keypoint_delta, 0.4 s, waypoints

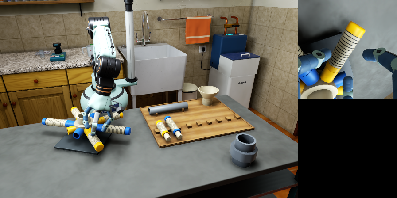R -222 477 714, -27 94 -20, -79 -34 -51, 56, tips 0 -37 147, 30 18 146, -30 19 146. Base. Camera 594, -1 44 90, 100 2 0

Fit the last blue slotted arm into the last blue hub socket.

R545482529517501528569514465t500500500i501500500m499500500 B500500500
